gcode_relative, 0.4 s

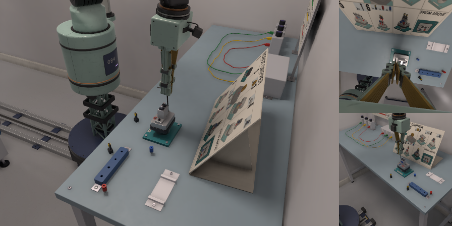R 634 -380 174, -6 -1 -100, 4 -100 1, 3. Camera 928 -1038 629, -31 73 -61, 91 41 2

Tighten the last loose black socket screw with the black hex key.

G91 G1 X-0.2 Y0.1 Z0.0 A0.4 B0.3 C-15.4 S0.0
